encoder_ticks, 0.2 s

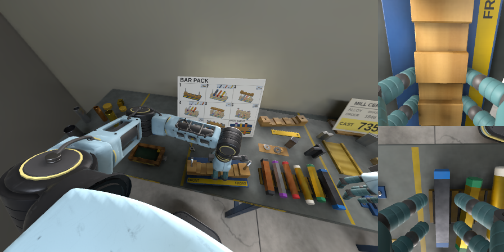R joints 76 69 -83 89 85 -84 -87, 490 -409 92, 0 0 -100, -29 96 0, 29, tips 19 -22 131, 19 23 131, -19 23 131, -19 -22 131. L joints 61 26 -83 112 64 -94 109, 365 32 38, 0 1 -100, -90 -43 0, 43, tips 19 29 130, 19 -30 131, -19 -30 131, -19 29 131. Torso joints 733. Base. Head 29 50. Camera 124 36 579, 56 31 -76, 48 -88 0
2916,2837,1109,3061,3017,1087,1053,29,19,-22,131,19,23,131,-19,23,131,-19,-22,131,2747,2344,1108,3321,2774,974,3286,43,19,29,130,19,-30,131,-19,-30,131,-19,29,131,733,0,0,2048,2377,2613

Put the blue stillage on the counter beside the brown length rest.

2916,2839,1109,3063,3017,1088,1053,28,19,-22,131,19,22,131,-19,22,131,-19,-22,131,2742,2347,1094,3316,2763,991,3284,28,19,12,125,19,-2,120,-19,-2,120,-19,3,120,734,0,0,2048,2377,2613
